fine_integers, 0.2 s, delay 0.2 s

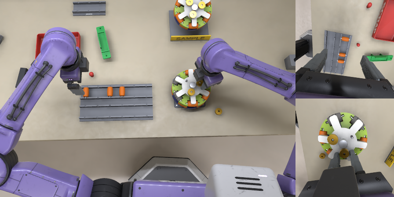R 471 -48 98, 0 0 -100, 91 41 0, 32. L 438 365 175, 0 0 -100, 100 7 0, 94. Base. Camera 142 132 963, 29 1 -96, 5 -100 0
47113,-4786,9771,17066,26358,-7,3153,43793,36454,17497,21381,22994,10,9400,0,0,0

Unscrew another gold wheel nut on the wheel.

46310,-4782,9813,26794,16393,31,3153,43804,36466,17490,21383,22996,12,9400,11,2,1
